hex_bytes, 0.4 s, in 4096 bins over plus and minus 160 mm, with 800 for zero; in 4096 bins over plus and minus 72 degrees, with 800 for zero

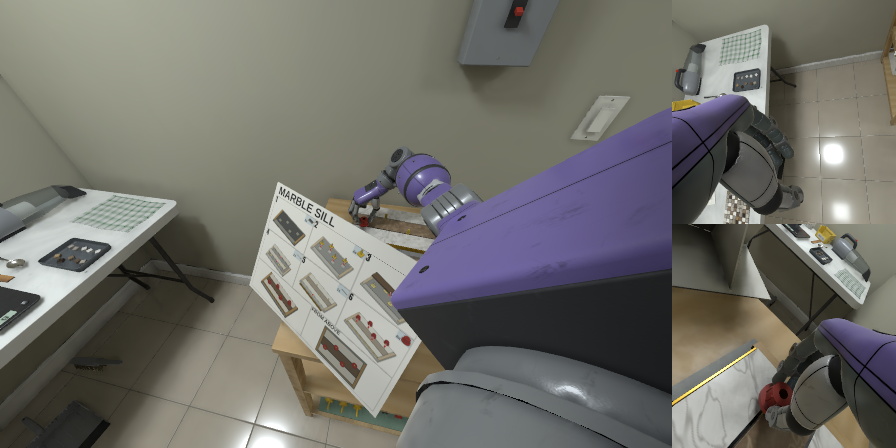R 94 494 587, 0 100 0, -100 0 -6, 22, tips 15 28 124, 23 65 126, 6 65 125, -10 40 66. L -562 45 23, 14 91 -40, 30 -42 -85, 30, tips 15 -24 125, 23 -69 125, 6 -69 125, -10 -40 66. Base. Head -49 41. Camera 548, 0 66 75, 100 0 0

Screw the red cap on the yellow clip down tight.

7FF7F980B8037FEA3DF5280682A7EE7F87CC7F18017FC7F78008007E5800800800800800800B0D800800800800800800800800800800800800800800800800800
